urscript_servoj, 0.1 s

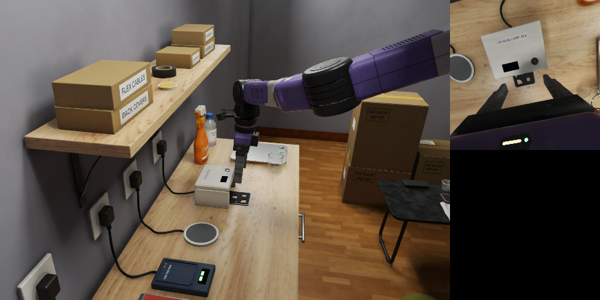R joints -101 68 97 66 -69 -73 121, 536 572 98, 0 6 -100, 100 0 0, 90. Torso joints 586. Camera -490 439 665, 89 16 -43, 18 -98 1
servoj([-1.7638, 1.1881, 1.6950, 1.1448, -1.2064, -1.2778, 2.1078])
rq_move(46)
set_torso([0.586])

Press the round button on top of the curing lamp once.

servoj([-1.6883, 1.2146, 1.6559, 1.0591, -1.2158, -1.2806, 2.1290])
